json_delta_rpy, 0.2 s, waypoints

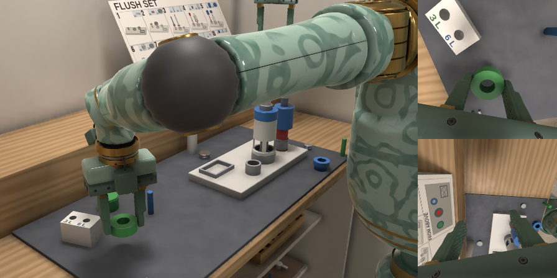R 560 -147 299, -1 0 -100, -88 -47 1, 68. L 320 492 64, 0 0 -100, -25 -97 0, 47. Base. Camera -264 810 483, 70 -61 -38, -66 -76 1

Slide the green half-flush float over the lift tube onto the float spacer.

{"right": {"position": {"x": 0.1, "y": -0.4, "z": -0.1}}, "left": {"position": {"x": 9.2, "y": -46.6, "z": 22.4}, "rotation": {"roll": -0.3, "pitch": 0.1, "yaw": -0.1}, "grip": 0.34}, "base": {"forward": 0.1, "left": 0.0, "turn_left": 0.0}}
